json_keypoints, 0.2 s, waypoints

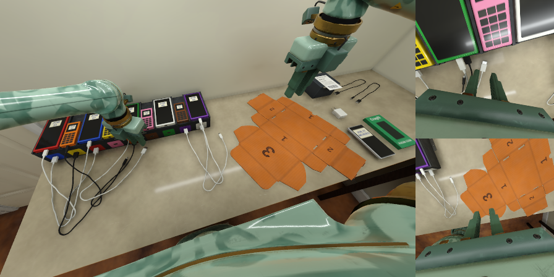R 408 -327 1033, 0 -1 -100, 1 -100 1, 21. L 517 151 831, 1 -1 -100, -47 -88 0, 25. Base. Camera 176 -20 1265, 54 -16 -83, -28 -96 0
{"right": {"points": [408.5, -325.9, 1153.0, 408.0, -306.3, 1032.8, 408.2, -347.0, 1033.1]}, "left": {"points": [516.4, 151.7, 951.0, 506.5, 131.0, 831.1, 527.7, 170.4, 830.9]}, "base": [0.0, 0.0, 0.000]}

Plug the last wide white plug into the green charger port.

{"right": {"points": [408.2, -325.9, 1152.9, 407.7, -306.3, 1032.8, 407.9, -347.0, 1033.1]}, "left": {"points": [516.5, 153.8, 944.4, 506.0, 133.5, 824.5, 528.4, 172.2, 824.3]}}
